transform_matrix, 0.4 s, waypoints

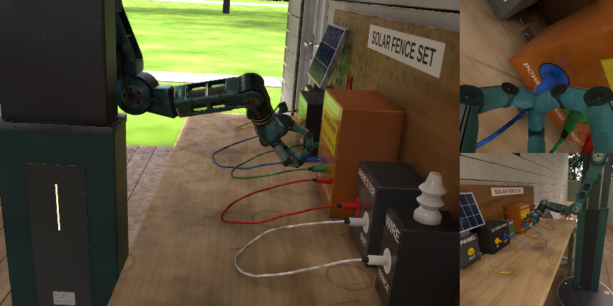R 104 -527 74, -1 -75 -66, -87 -32 37, 1, tips 0 -10 138, 5 3 134, -10 6 137. Base. Camera -1057 -337 469, 95 0 -32, 2 -100 5
matrix: 0.489 -0.872 -0.009 0.104 -0.579 -0.317 -0.751 -0.527 0.652 0.372 -0.660 0.074; gripper: 0.001; thumb: 0.000 -0.010 0.138; index: 0.005 0.003 0.134; middle: -0.010 0.006 0.137
base: 0.000 0.000 0.000

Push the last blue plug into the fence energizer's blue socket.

matrix: 0.489 -0.872 -0.010 0.104 -0.575 -0.314 -0.756 -0.543 0.656 0.375 -0.655 0.076; gripper: 0.008; thumb: 0.000 0.008 0.123; index: -0.012 -0.007 0.117; middle: 0.012 -0.007 0.115
